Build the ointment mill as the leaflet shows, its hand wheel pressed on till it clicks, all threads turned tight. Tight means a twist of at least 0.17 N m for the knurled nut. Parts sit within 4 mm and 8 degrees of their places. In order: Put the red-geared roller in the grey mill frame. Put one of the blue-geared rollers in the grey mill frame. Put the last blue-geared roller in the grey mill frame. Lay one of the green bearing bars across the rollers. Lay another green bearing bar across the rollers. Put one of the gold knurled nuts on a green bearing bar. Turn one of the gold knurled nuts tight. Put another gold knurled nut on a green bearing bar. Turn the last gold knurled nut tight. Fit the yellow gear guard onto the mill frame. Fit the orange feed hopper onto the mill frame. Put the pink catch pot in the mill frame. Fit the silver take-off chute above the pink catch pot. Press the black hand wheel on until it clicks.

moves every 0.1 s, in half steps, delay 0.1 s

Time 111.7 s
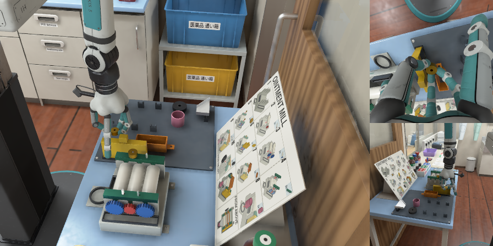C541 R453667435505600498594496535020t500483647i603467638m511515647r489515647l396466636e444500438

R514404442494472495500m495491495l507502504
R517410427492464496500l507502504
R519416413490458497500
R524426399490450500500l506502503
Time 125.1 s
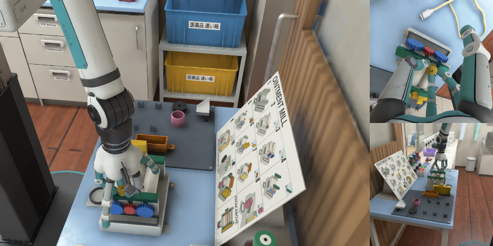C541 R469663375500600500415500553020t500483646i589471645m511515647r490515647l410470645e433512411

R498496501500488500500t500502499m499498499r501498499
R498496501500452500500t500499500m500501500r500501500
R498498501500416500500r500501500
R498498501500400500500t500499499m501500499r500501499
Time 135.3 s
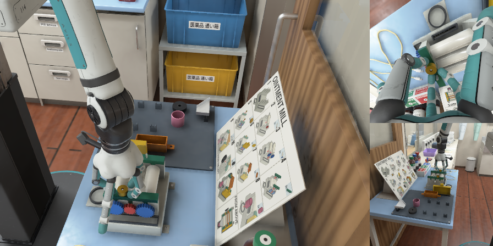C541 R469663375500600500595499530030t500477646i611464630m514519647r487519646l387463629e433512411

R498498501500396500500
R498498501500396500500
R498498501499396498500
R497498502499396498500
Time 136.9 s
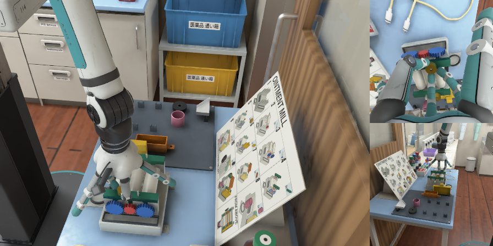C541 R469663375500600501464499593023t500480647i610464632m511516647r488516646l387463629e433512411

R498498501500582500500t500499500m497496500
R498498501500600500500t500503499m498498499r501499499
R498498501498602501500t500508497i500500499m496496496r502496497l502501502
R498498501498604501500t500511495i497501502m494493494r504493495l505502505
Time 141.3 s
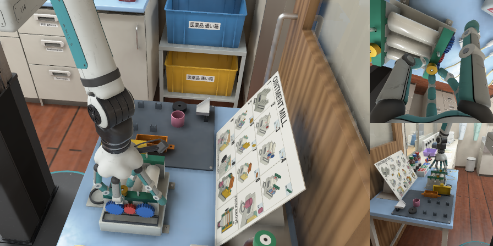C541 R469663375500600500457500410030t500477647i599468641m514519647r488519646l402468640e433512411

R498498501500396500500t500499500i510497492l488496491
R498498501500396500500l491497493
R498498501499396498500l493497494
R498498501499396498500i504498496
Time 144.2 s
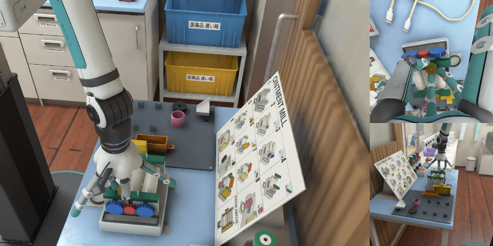C541 R469663375500600500462500592022t500480647i613464629m511516647r489515647l388463629e433512411

R498498501500570500500t500502499m499498499r501498499
R498498501500596500500t500506497i497501502m496496497r503496497l502501502
R498498501500602500500t500511495i494502505m495494495r505493495l506502505
R498498501500602500500t500512494m494493495r505491494
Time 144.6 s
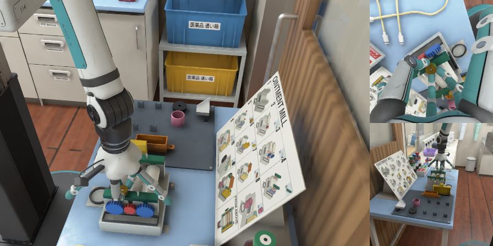C541 R469663375500600500522500598020t500482647i610464631m511514647r490515647l389464631e433512411

R498498501500604500500i494502505m494492495r505490494l506502505
R498496501500604500500i494502505l506502505
R498496501500604500500i494502505l506502505
R498496501500604500500i494502504l506502504
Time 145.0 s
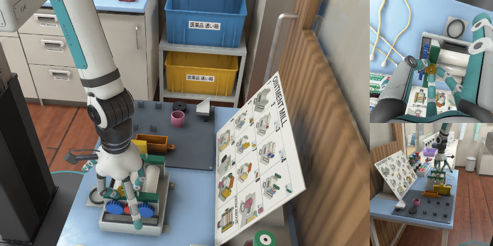C541 R469664375500600500584500555019t500482646i604467637m510514646r490515647l396466637e433512411

R497496502500604500500i493502504l506502504
R497496502500604500500i493502504l506502504
R497496502500604500500i493502504l507502504
R497496502500604500500
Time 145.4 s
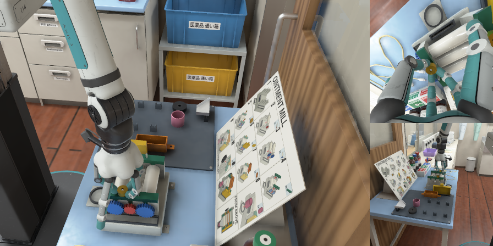C541 R469664375500600500598500481019t500482646i596469641m510514646r490515647l403468642e433512411

R497496502500604500500i494502503r504489494
R497496502500604500500i495502503l504502502
R497496502499604498500
R497496502499604498500
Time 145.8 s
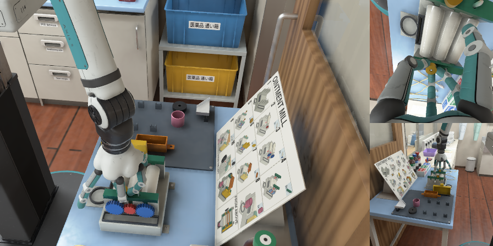C541 R469664375500600500557500418019t500482646i590471645m510514647r490515647l408470644e433512411

R497496502502604499500m494492495l503501501
R497496502502604499500
R497496502500604500500
R498496504500602500500
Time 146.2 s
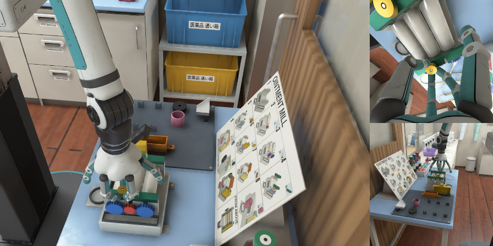C541 R469664375500600500484500401019t500482646i590471645m510514647r490515647l411471645e433512411

R498496504500602500500
R498496504500604500500
R498496504500604500500
R498496504500604500500
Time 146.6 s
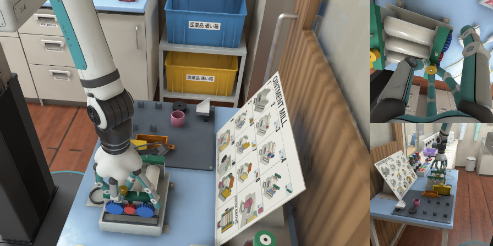C541 R469664375500600500420500440019t500482646i590471645m510514647r490515647l412471645e433512411

R498496504500604500500
R498496504500604500500
R500496503500604500500
R500496503500604500500
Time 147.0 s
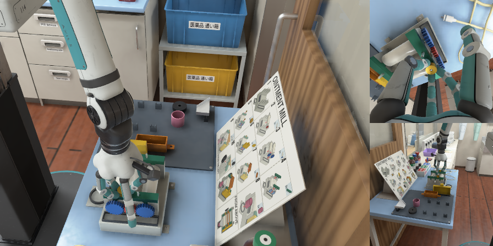C541 R469664375500600500401500512019t500482646i590471645m511514647r490515647l412471645e433512411

R500496503500590500500
R500496503500552500500
R500496503500518500500t500510495m493493495r503489494
hold
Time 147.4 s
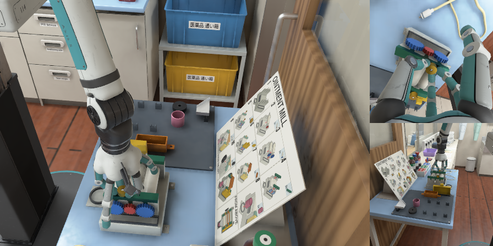C541 R469664375500600500415500553019t500482646i589471645m511514647r490515647l412471645e433512411

hold
R500496503499496498500t500507497m496495497r502493497
R500498503499488498500t500502499m499499499r501498499
R500498503500452500500t500499500m501500500r500501500
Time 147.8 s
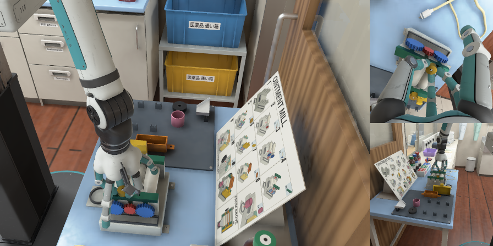C541 R469664375501600500413501550020t500482647i589471645m510515647r490515647l412471645e433512411

R500498503500414500500m501500500
R498498501500396500500t500499500m501500500r500501500
R498498501500392500500r499501500
R498498501500392500500t500496499i502499499m503502499r498504499l498499499
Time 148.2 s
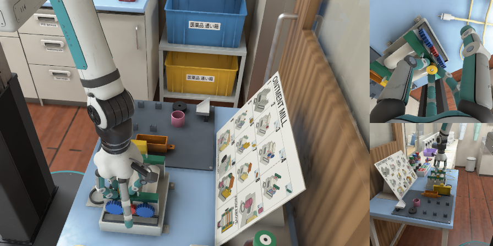C541 R469664376500600500402500482023t500480647i589471645m511517647r489516647l412471645e433512411

R498498501499392498500m503503499
R498498501499392498500t500498500m503503499r498503500
R498498501500392500500t500499500i509497495m501502500l491497495
R497498502500392500500i513496492l487496493
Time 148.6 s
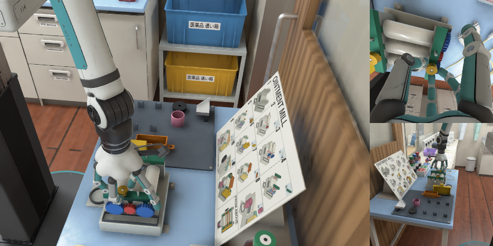C541 R469664375500600500436500423030t500477646i591471644m514519646r487519646l410471644e433512411

R498498501500392500500i513496492l487496492
R497496500500392500500i512496491l488496492
R498498501500392500500i510496492l489496492
R498498501500392500500i508497493
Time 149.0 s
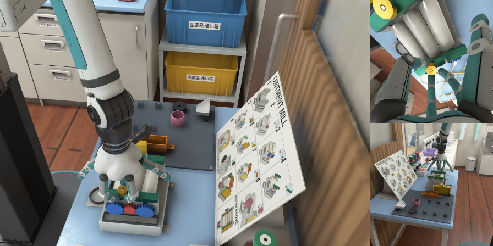C541 R469664375500600500521500402031t500477646i607465634m514520646r487519647l393465634e433512411

R498498501500400500500l494498495
R498498501499436498500
hold
Rm500499500
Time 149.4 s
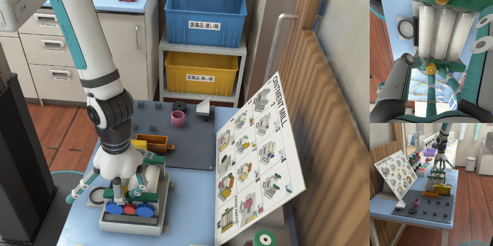C541 R469664375501600500564499423031t500477646i612463630m513520646r487519647l387463629e433512411

Rm501499500
Rm500498500r501498500
R497498502500502500500t500504500m498496500r502496500
R497498502500504500500r503496500
R498498501500504500500m498496500r503496500
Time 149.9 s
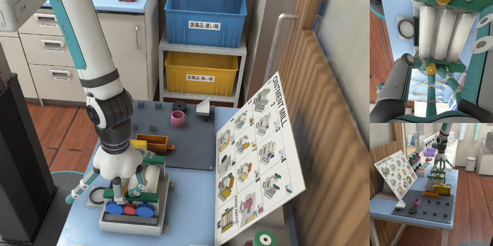C541 R469664375501600500563500422025t500479646i612463629m512517646r488517647l387463629e433512411

R498498501500504500500t500504500m498496500r503496500
R498498501500504500500t500504500m497496500r500500499
R497498502500508500500t500499500m500499500r501498499
R497498502500518500500t500509494i498501502m494492494r507490494l502501501
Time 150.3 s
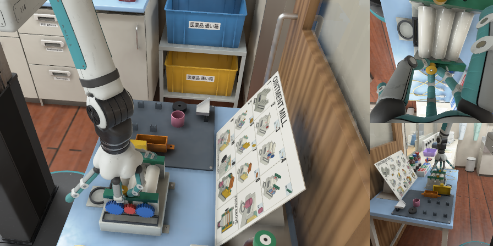C541 R469664375501600500560500420022t500481647i612463629m511515648r489516647l387463629e433512411

R498498501500528500500t500519487i494502505m489485488r512483488l505502504
R498498501500534500500t500520487m487484487r512482487l506502505
R498498504500534500500t500520487i494502505r512482487l506502505
R498496504500534500500i494502505r511482488l506502505
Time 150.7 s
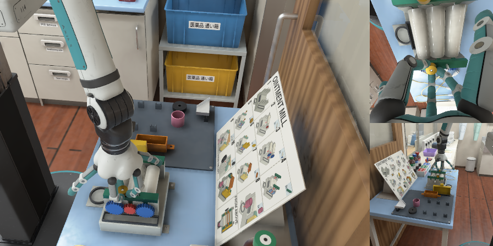C541 R469664375500600500540500408018t500483645i607465634m511514646r491515646l393465634e433512411

R497496502500534500500t500521487i494502505m487484488r512481487l506502505
R497496502500534500500t500523485i494502504m485482486r513479485l506502504
R498496504500532500500t500524483i494502504m484481484r514478484l506502504
R500496503500532500500i494502504r513478484l506502504
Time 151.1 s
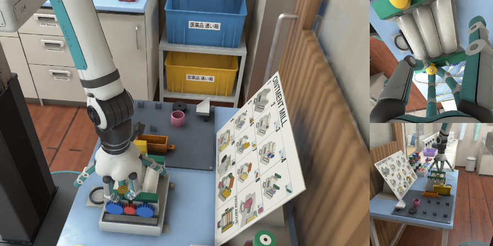C541 R469664375500600500516500401018t500483645i600468639m511514646r491515646l400468639e433512411

R498496501500534500500i493502504l507502504
R498496501500534500500i493502504l507502504
R500496503500534500500
R500496503500534500500i496501502m482482484r511477484l505502502
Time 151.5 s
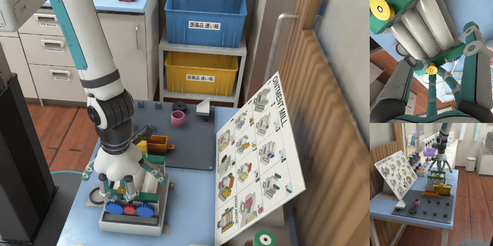C541 R469664375500600500491500400018t500483645i593470644m512513646r493515646l407470643e433512411

R500496503500534500500
R500496503499534498500
R498496501499534498500i498501501m481483484r509476484l501500501
R498496501500534500500
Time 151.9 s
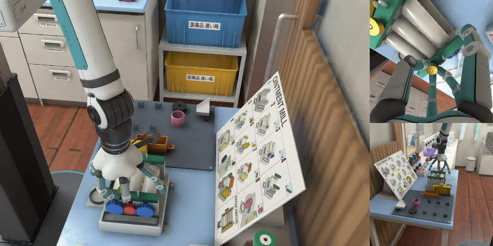C541 R469664375500600500467500406018t500483645i590470645m513512646r493516646l411471645e433512411

R500496503500534500500
R500496503500534500500t501524484m479484484r508475484
R498496501500534500500
R498496501500534500500
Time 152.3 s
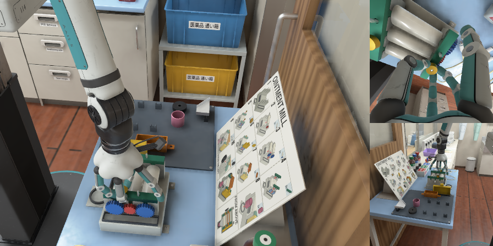C541 R469664375500600500445500416018t500484645i589471645m512511645r493516646l411471645e434512411

R495496504502534499500t501524484m480486485r507473483
R494496505502536499500
R495496506500536500500t501524484m480488486r506471483
R495496506500534500500t501524484m479489486
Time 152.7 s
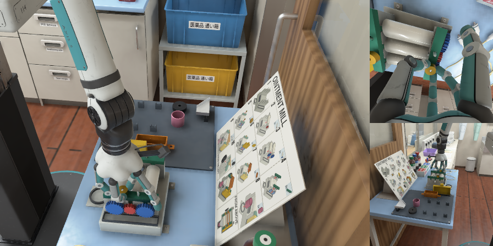C541 R469664375500600500426500433018t500483645i589471645m513509645r493517646l411471645e433512411

R496496505500534500500t501524483r506471482
R495496504500534500500t502524483m476491485
R496498505500488500500t502523484m477492486r507469480
Rt502523484m478494487
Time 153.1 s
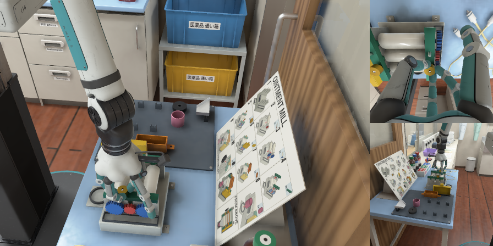C541 R470664374501600500418500442016t500485644i589471645m510508644r491517647l411471645e433512411

Rt502522484m480494488
Rt502522484r510469479
Rt502522485
Rt502522485m481494489r511469478
R497498502500500500500t502522485r511468478
Rt502522485
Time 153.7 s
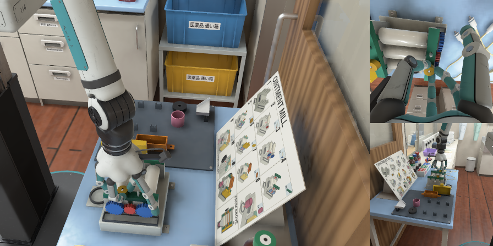C541 R470664374501600499421500438015t500485644i589471645m508509644r489516647l411471645e433512411

Rt502522485m482495490r512468477
Rt502522485
R498498501500500500500t502522485
Rt502522485
R498498504t501523485m490492492
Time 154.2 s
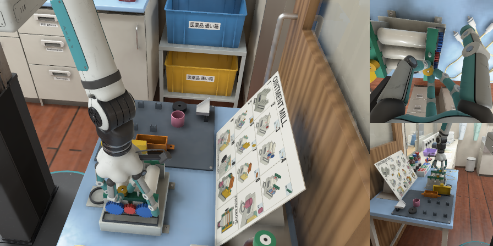C541 R470664373500600499421500438016t500484644i589471645m502512643r487515647l411471645e434513411

Rt501523484r514469476
hold
R498498501t501523484m492492493
hold
Rt501523484m493492494
hold
R498498504t500516490m496495496r512479486
R496498511t500504498m499499499r502494497
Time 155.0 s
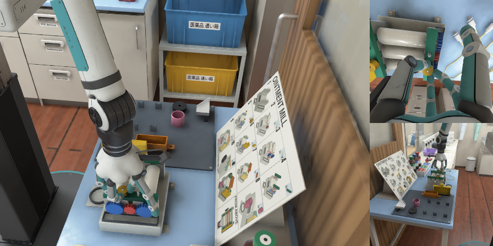C541 R470664373500600499422500438016t500484645i589471645m503512643r487515647l411471645e434513411

R494498515t500499500m500501500r499500500
R492500513503500500500r499500500
Rt500499500r498499500
Rm498500498r498499499
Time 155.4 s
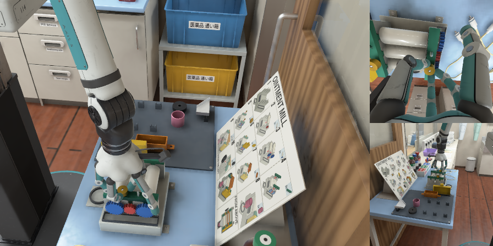C541 R470664374501600500421500438021t500482645i589471645m506515645r487517648l411471645e433512411

Rt500497499m499501498r497501499
Rr497502499
R496492505t500497500m497500498
R496470511500496500500t500499500r499501500
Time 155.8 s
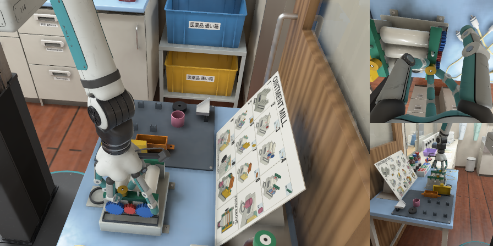C541 R469663375500600500421500438027t500479644i589471645m508518645r484519647l411471645e433512411

R493454528500488500500t500501500m496499497
R488458564500474500500t500501500i503499499m499499498l497499499
R484472595500460500500t500499501i513496493m505502502r501501500l487496492
R483484613500450500500t500498502i513496492m508502504l487496492
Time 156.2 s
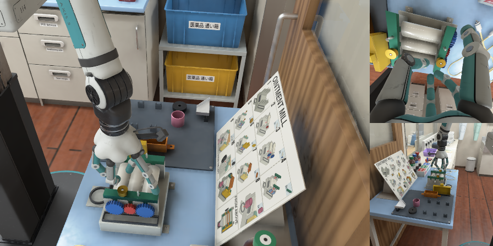C541 R467656387500600500434500425026t500479645i593470644m505517642r484519647l407470644e432502418

R482492619500448500500t500497502i512496492m508502504r502500500l487496492
R480498619501448502500i509497493r501500500l488496491
R480504616503448500500i511496491m503501501l490497492
R481512610503452500500
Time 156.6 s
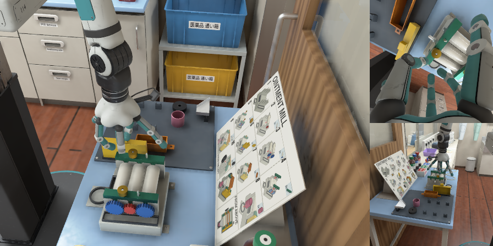C541 R464655409500600500463500407030t500477647i605466636m513518646r485519647l393465634e435497427

R483518596500458500500
R488522570500468500500
R491522544503480500500i501500499
R495514519503492500500l496499496
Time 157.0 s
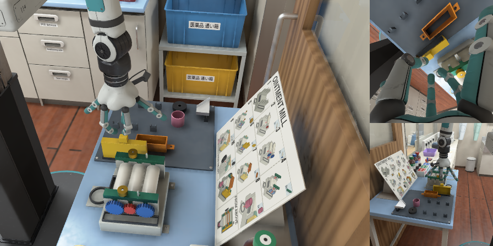C541 R461660428500600500492500400031t500477647i612463630m514519646r485519647l391465633e441498437

hold
hold
R497498500l498499498
R499504498
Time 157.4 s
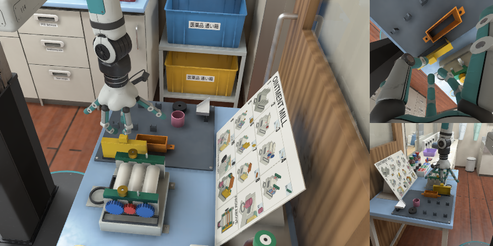C541 R461660429500600501492501400031t500476647i612464629m514519646r485519647l391465633e441498437

R502524496499500498500
R502542493l496499496
R499548496
R499538498
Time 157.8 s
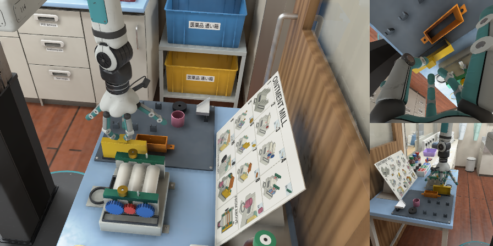C541 R462668428500600500493500400031t500476647i612464629m514519646r485519647l391465633e446505435

R497520500
hold
hold
R498498501
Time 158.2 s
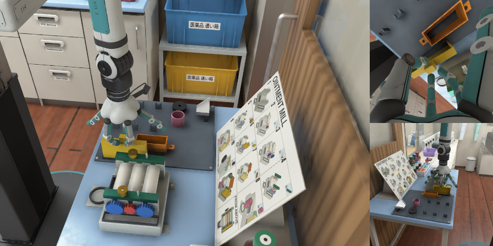C541 R461671428500600500492500400031t500476647i612464629m514519646r485519647l391465633e447507434

hold
Rt500502500m499498500r502498500l496498496
Rt500505500m497496500r504496500
Rr504496500
Rt500505500m497496500r504495500
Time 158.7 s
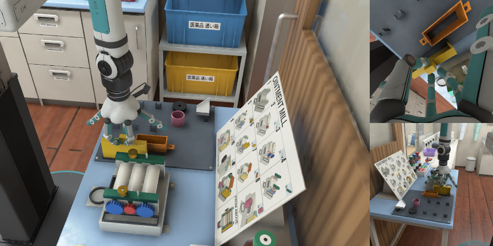C541 R462671428500600500492500400024t500480647i612464629m512516647r488517647l390464632e447507435

Rt500505500m497496500r503495500
Rt500505500m497496500r503495500
Rt500501500m497496500
Rt500505497i499500501m498496498r503495497
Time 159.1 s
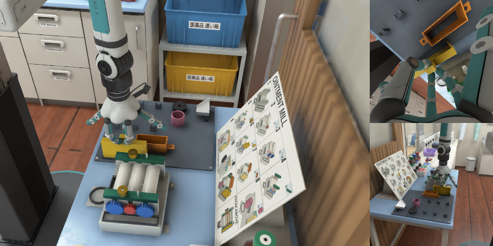C541 R462671428500600500492500400018t500483648i612464629m510514648r490514648l390464632e447507435

R497494500t500511493i495502505m495492494r506491493l500501500
R497474500t500517489i494502505m492489491r509488490l504501503
R498446497i494502505m493489492l506502505
R501418492t500516491i494502505r507488493l505502504
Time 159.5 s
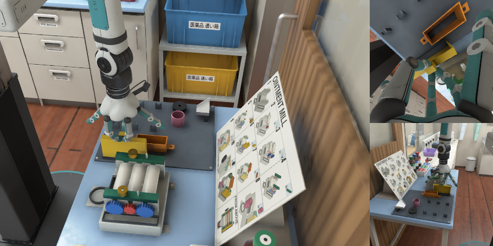C541 R462665428500600500493500400014t500485646i607465634m508513646r493513646l396466637e444502436

R501402482i494502505l503501502
R505396466i494502505r505487493l502501501
R508398451i494502504m495488493
R514406432i497501502
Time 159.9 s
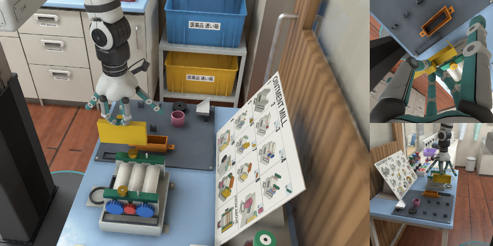C541 R463644421501600500493500400014t500484646i601467639m508512646r492512646l403469642e430486439

R516420415
R518440401i497501502
R519458393
R521476389
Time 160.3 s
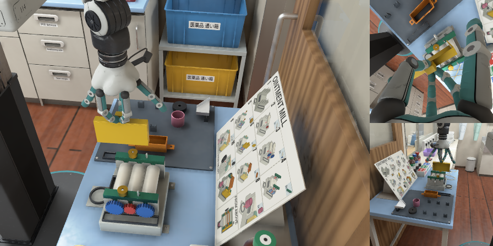C541 R467630401500600501493501400014t500484646i598468641m508512646r492512646l405469643e422483434

R521494386498500501500
R520514387
R519534395t500516490m496488493r504487492l496499497
R514554416
